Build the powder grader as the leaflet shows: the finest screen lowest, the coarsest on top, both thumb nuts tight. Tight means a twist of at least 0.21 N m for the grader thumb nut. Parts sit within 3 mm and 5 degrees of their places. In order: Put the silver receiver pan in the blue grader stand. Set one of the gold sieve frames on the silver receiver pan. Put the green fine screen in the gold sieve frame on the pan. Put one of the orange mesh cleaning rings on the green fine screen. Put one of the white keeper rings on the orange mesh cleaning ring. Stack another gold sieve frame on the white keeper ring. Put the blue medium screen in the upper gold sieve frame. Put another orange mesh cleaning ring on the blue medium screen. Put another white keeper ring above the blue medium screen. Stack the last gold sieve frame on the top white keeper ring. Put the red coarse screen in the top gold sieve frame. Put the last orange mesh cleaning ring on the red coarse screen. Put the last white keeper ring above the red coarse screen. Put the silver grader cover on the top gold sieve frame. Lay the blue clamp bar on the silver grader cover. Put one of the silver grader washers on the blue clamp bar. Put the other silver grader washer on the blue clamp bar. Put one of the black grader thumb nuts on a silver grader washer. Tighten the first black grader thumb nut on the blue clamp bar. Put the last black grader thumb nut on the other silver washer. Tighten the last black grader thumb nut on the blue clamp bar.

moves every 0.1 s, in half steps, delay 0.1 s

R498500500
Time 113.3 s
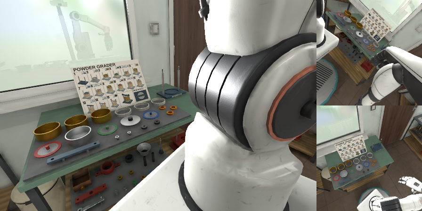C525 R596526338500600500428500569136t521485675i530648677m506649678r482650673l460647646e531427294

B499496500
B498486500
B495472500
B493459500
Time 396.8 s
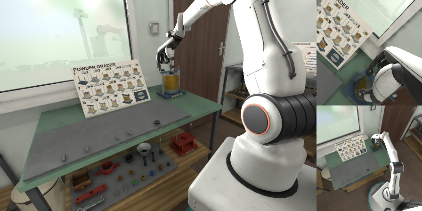C525 R510546489500600500432500573050t521520676i521622678m509562605r486557593l470555584e557469368

R537498471i499492500
R516498457i500490500
R494496453i503488500
R469498461i503491500
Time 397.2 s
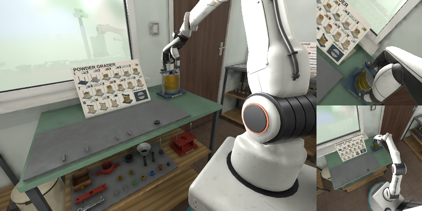C525 R517546484500600501434499575048t521520676i518616678m509562605r486557593l470555584e560466363

R452498476498496500500i503496500
R455500504i502501500
R468500525i501503500
R489500537i500507500
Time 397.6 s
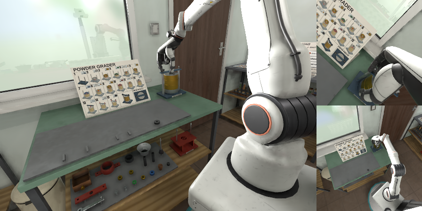C525 R508546482500600500433500574042t522520676i523604677m509562605r486557593l470555584e558465361

R511498541i499509501
R533498535i498510501
R550498522i497506500
R549498494i497497500
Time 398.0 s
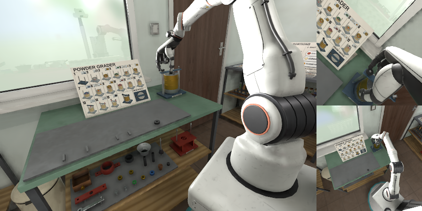C525 R510546489500600500432500573050t522520676i523621678m509562605r486557593l470555584e557469368

R539498471i498492500
R518498457i500488500
R494498453i502486500
R469498461i503490500
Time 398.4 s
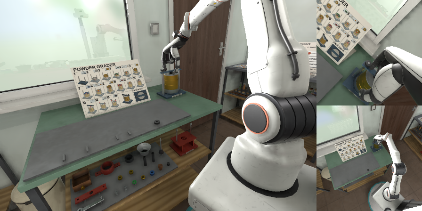C525 R517546484500600501433499575048t521520676i518616678m509562605r486557593l470555584e560466364

R452498476i503496500
R458500503
R470500524i501504501
R491500537i500506501
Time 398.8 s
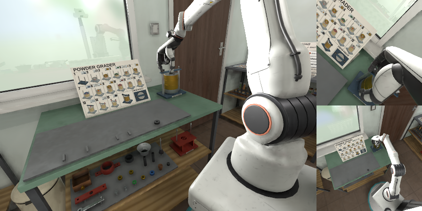C525 R508546482500600500432500574042t522520676i522605677m509562605r486557593l470555584e558466361

R507498541i499509501
R507498539i498510500
R502498530i497506499
R497498512i498502499
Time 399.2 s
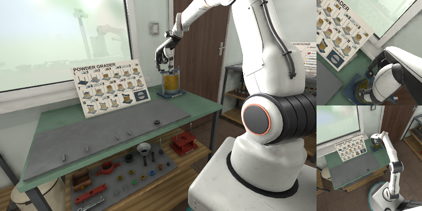C525 R507546489500600500432500573047t521520676i522615678m509562605r486557593l470555584e556470369

Ri499499500
Ri500497500
hold
hold
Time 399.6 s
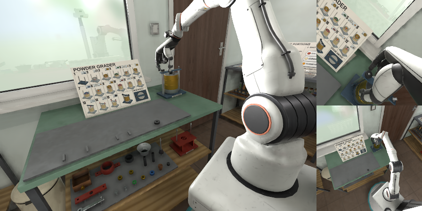C525 R507546490500600500432500574046t521520676i521614678m509562605r486557593l470555584e556471370

R509498491
R517498485
R531496491
R542498497
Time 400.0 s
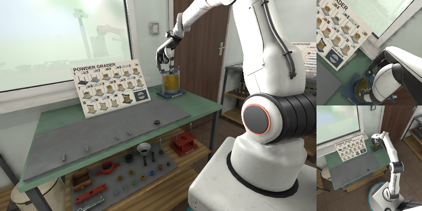C525 R509546489500600500432499574048t521520676i521617678m509562605r486557593l470555584e556470369

R545498488i500492500
R537498471i500488500
R510498455i502487500
R488498453i503489500
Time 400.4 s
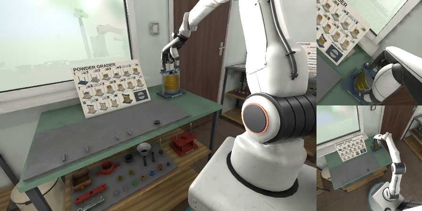C525 R517546486500600501433499574047t521520676i519615678m509562605r486557593l470555584e559467365

R467498467
R457498486i500502501
R461500509i499505500
R471500530i499507500
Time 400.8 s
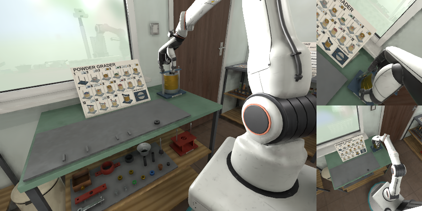C525 R510546481500600500433500574043t522520676i522606678m509562605r486557593l470555584e558465360

R495498540i499509500
R519498542i498510500
R542498532i497509500
R553498510i497501500
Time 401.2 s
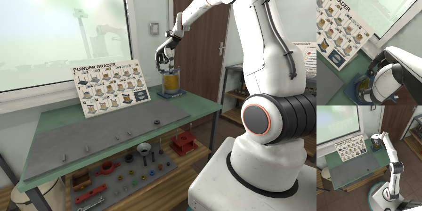C525 R508546488500600500432500573049t522520676i522619678m509562605r486557593l470555584e556469368

R544498482i499495500
R529498464i500491500
R504498454i502489501
R482496456i503489501
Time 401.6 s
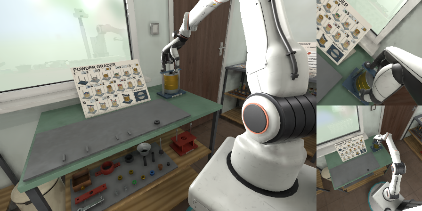C525 R517546485500600501433499574049t521520676i518619677m509562605r486557593l470555584e559467365

R458498468i504491501
R449498490
R462500517i501502500
R473500532i500506500
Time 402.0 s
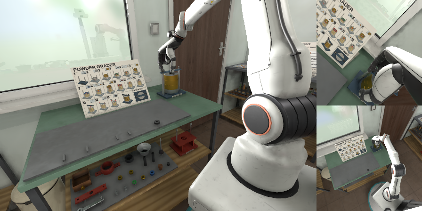C525 R509546481500600500433500574042t521520676i522605678m509562605r486557593l470555584e558465361

R480500528i499509500
R484498521t500501499i498507495
R498498524t500505492i499497485
R512498529502498500500t501510483i501490480
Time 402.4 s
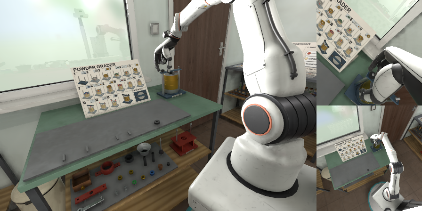C525 R505546487500600500432500574043t522521676i522610674m509562605r486557593l470555584e555469367

R512498523500486500500t501508483i502490486
R503496510500472502500t500502491i501496494
R498498504502468502500t501505494i501497499
R496498502502468500500t501504496i501497499
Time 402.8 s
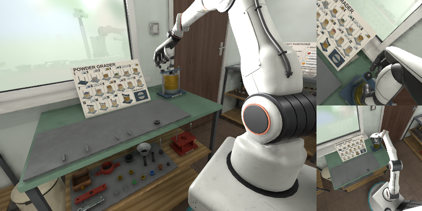C525 R506546491500600500422500563028t523530658i524599657m509562605r486557593l470555584e556473374

R498498504500466500500
R498500504498466502500t500502499i500498500
R498508504498466502500t500503500
R496512504498466500500i500499500
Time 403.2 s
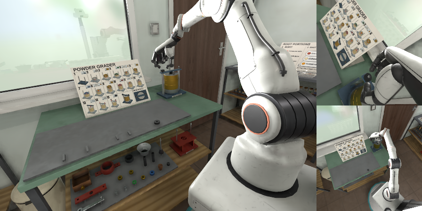C525 R505546493500600501409500541022t523535654i524596656m509562605r486557593l470555584e556479381

R496516504498468500500t501505499i501496498m500500497r499501497l500500498
R496518504500468500500t501501500i499500500m500500501r499500500l500500501
R496516504500466500500i499501500r500500501l500500501
R496514504498468500500
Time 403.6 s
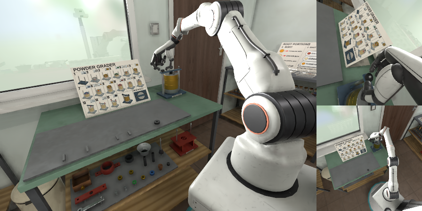C525 R504550494500600501401500516018t524539654i524594656m509562605r486557593l470555584e555489391

R498510502498480500500i500501500
hold
hold
hold
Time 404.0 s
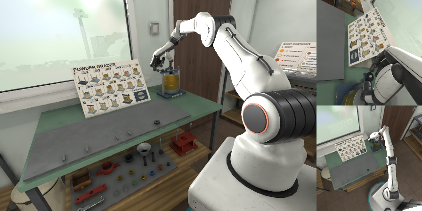C525 R503551495500600501400500504019t524538654i524596656m509562606r486557594l470556585e554498397

R500498498
R500498500
hold
hold
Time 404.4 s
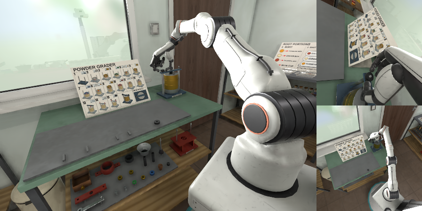C525 R503552495500600501400500504019t524538654i524596656m509562606r486557594l470556585e554499398

R500496498
Rt500505500i500495500
hold
Ri501495500
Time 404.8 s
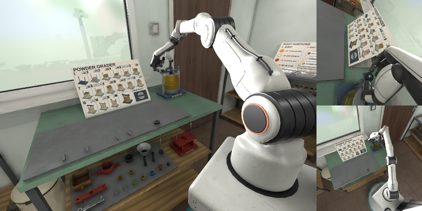C525 R503551495500600500400500504016t524540654i524593656m509562606r486557594l470556585e554499398

Rt500497500i501495500
Ri501495500
Rt500498500i499500500
Rt500506498i500495497m500500498r500500498l500500498
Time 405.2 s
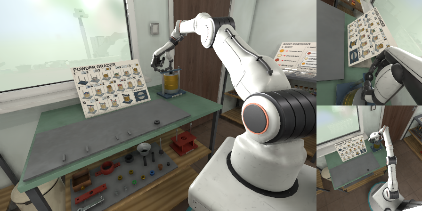C525 R503551495500600501400500504015t524539655i525588657m509562606r486557594l470556585e554499398

Rt501513496i502489495m500499495r500500496l501500496
Rt502517494i503485493r500500496l501501496
R500498498500500502500t501512496i502488495m500500495r500500496l501501496
Rt501514495i502486494m500500495r500500496l501501496
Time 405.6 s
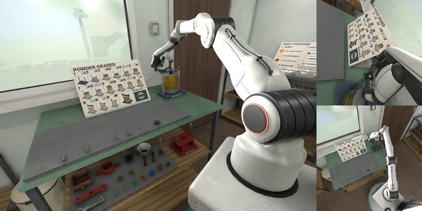C525 R503552495500600500400500504009t524543654i525587655m509561601r486557590l470556581e554499398

R500496496500500500500m500500496r500501496
Rt502514495m500500496r500501496l500501497
R500498498t502515494i503485493m500500496r500501496l500501497
Rt502516494m500500496r499501496l500501497
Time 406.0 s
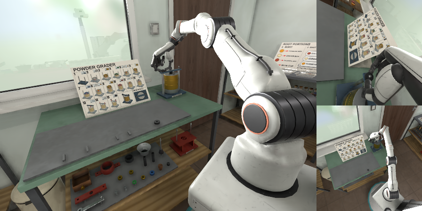C525 R503552495500600500400500504009t524543654i525587656m509562595r486558584l470558576e554499398

Rm500500496r499501497l500501497
Rm500501497r499502498
R500498498500508500500
R500498498500520500500m500502498r500502499l500501499
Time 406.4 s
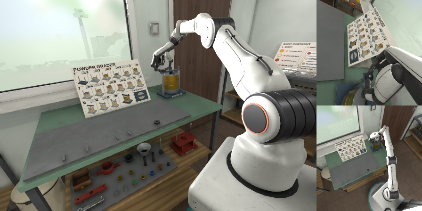C525 R503552495500600500400500505009t524544654i526587656m509562590r486559581l469559573e554499398

R502496496500528500500
R502496496500530500500
R502496498502530500500
R502496498502530500500
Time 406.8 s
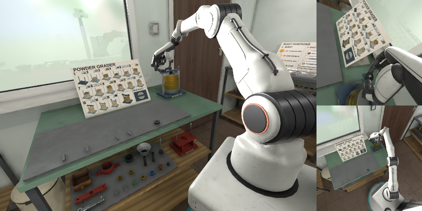C525 R504552495500600499403500526010t523544654i526587656m509564589r486560580l469560572e554490392

R500496498502532500500
R500496498502532500500
R500496498502530500500
R500496498502530498500
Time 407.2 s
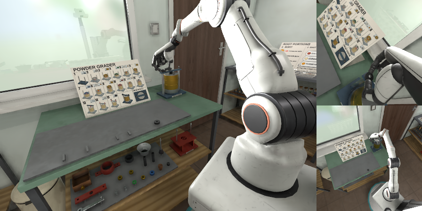C525 R504552495499600499412500548010t523544654i526586656m509564589r486560580l469560572e555482385

R500496498502530498500
R500496498502530500500
R500496498502530500500
R500494498502530498500
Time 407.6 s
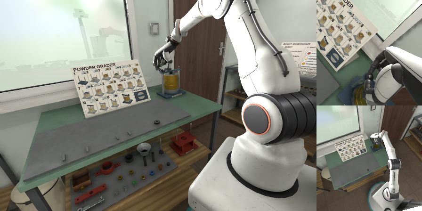C525 R504552495499600499426500567010t523544654i526586656m509564589r486560580l469560572e554477378

R500494498502532498500
R500494498502532500500t504516493r499501499
R500494498502530500500
R500494498500530498500
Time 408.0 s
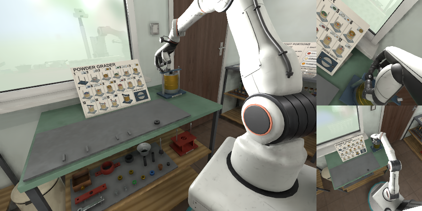C525 R504552495499600500444499583010t523543654i526586656m509564589r485561580l469560572e554473373

R500494498500530498500
R498494498502530498500
R498494496502530498500
R498494496500530498500
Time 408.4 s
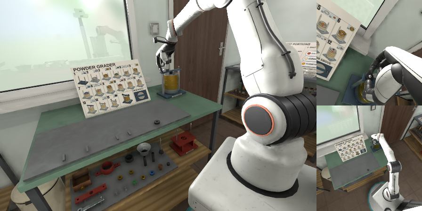C525 R504552495499600500464499593010t522543654i526586656m509564589r485561579l469560572e552471370

R498494496500532498500
R498494496500532498500t506516493
R498494496500530498500
R498494498500530498500
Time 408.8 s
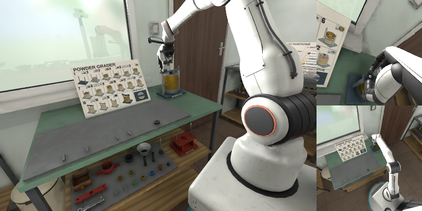C525 R504552495499600500487500599010t522544654i526586656m509564589r485561579l469560572e550470368

R498494498500532498500
R498494496500532498500
R498494496500532496500
R498494496500532496500
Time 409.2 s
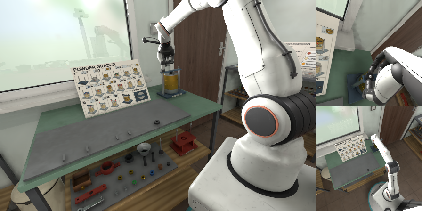C525 R504552494499600500510500599009t522544654i526586656m509564589r485561579l469560572e547471368

R498494496500532498500t507516494
R500496496500532498500
R498496496498532498500
R498496496498532498500
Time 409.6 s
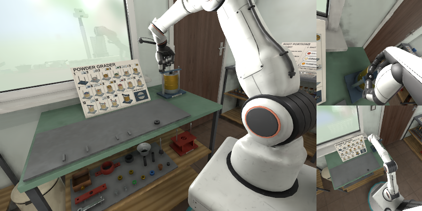C525 R504552494499600501533500594009t522544654i526586656m509564589r485561579l469560572e544473369

R500496496500528498500
R500496496500520498500
R500496496498514498500
R500496496498512498500t509516493
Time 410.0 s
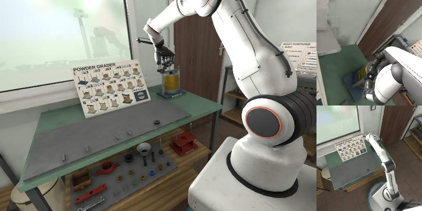C525 R504552494499600501548500588010t522544654i526587656m509564589r485561579l469560572e541475372

R500496496500512498500
R500496496500512498500
R500496496500514500500
R500496496500514500500
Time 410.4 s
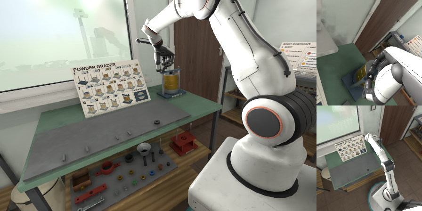C525 R504552494500600501555500584010t522544654i526587656m509564589r485561579l469560572e539477373

R498496496500512500500
R500498498500500500500
hold
hold
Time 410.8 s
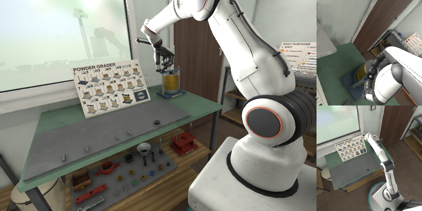C525 R504552494499600501557500582010t523544654i526586656m509564589r485561579l469560572e539478374

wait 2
Rt508515494i502487494
Rt504507497i500493497
Rt500499500i500499500
Ri500501500
Rt500499500i500502500
Rt501499500
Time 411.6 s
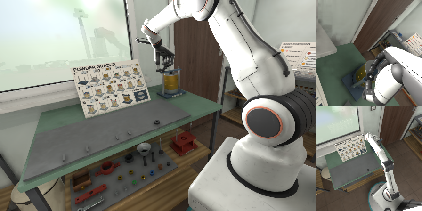C525 R504552494499600501557500582013t522542654i526588657m509564589r485561579l469560572e539478374

Rt501497500i500503499
Rt501494500i499506499m500498507r500499502l500500503
Rt501496500i498507500m500497510r500497509l501497507
Rt501499501i499503501m500498511r500498506l502495506
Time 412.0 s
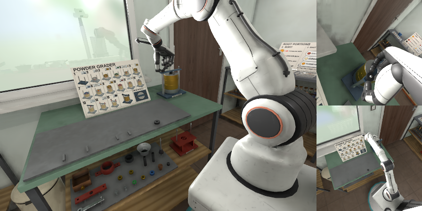C525 R504552494499600501558500582019t523537654i525594656m509562593r485560581l468560574e539478374

Rm499500508r501496506l501498506
Ri500499500m499501506r501498505l500501504
Rl500501504
Rt500501500r500500503
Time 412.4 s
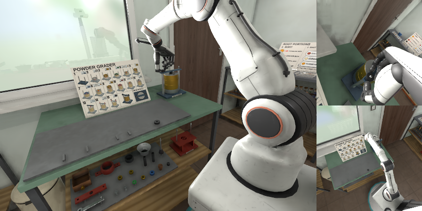C525 R504552494499600501558500582019t524538655i524595657m508562604r486556590l469557582e539478374

Rm500500501r500501502
Rr499501502l501499501
R502486498
R502470498t500499500i500501500
R501458492500496500500t500496500i499504500
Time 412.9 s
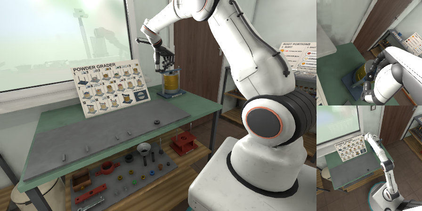C525 R504551494499600501558500582019t524538655i524595656m508561605r486557593l470556584e539478374

R499460482500490500500
R497476466502480500500
R494500449500470500500
R493514439500466500500
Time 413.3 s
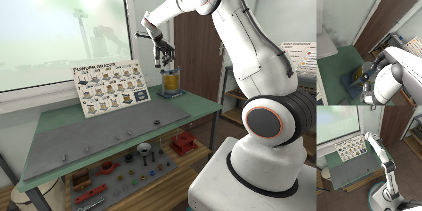C525 R504544491500600501551499586024t524535655i523599657m508562605r486557593l470556584e541473369

R493518437502464500500
R493518437502464500500
R493518439500464500500
R493518441500464502500
